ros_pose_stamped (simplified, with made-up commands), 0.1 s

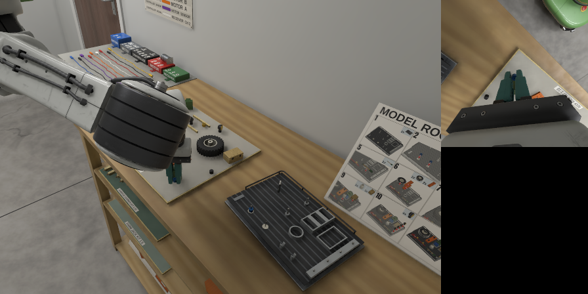R 612 -119 61, 1 0 -100, -76 65 0, 11. Base. Camera 270 -661 649, 55 58 -60, 74 -67 3
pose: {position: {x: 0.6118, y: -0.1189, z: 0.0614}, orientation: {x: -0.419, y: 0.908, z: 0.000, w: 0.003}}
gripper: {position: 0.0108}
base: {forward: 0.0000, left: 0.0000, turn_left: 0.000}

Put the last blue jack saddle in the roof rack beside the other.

pose: {position: {x: 0.6214, y: -0.1491, z: 0.0951}, orientation: {x: -0.423, y: 0.906, z: 0.002, w: -0.001}}
gripper: {position: 0.0003}
base: {forward: 0.0000, left: -0.0001, turn_left: 0.000}
